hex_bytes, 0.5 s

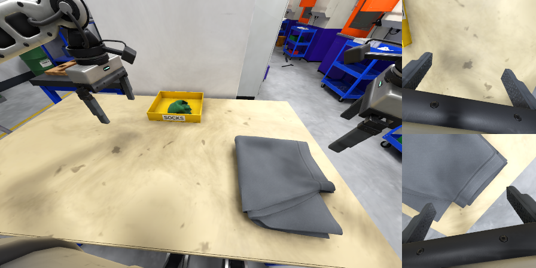R 327 208 226, 2 98 18, 66 -15 74, 110. L -239 216 331, 1 100 2, -22 2 -97, 108. Base. Head 11 45. Camera 428, 0 70 71, 100 0 0

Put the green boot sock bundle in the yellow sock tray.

7D97E37E98008008000027BB8AB7FE7D27F981E05A800800800800800
